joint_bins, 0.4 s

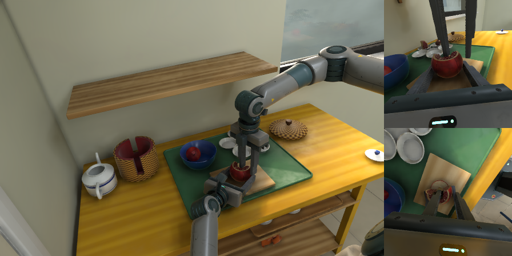R joints 93 10 -99 96 -88 81 -7, 560 46 88, 0 0 -100, -100 -5 0, 42. L joints 21 37 -34 109 88 -39 134, 588 54 38, 36 -89 -26, -93 -38 0, 85. Torso joints 685. Base. Camera 85 535 697, 73 -43 -53, -55 -83 -10

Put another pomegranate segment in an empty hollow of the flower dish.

126 128 126 127 126 127 130 84 128 128 128 128 128 128 128 159 128 128 128 128
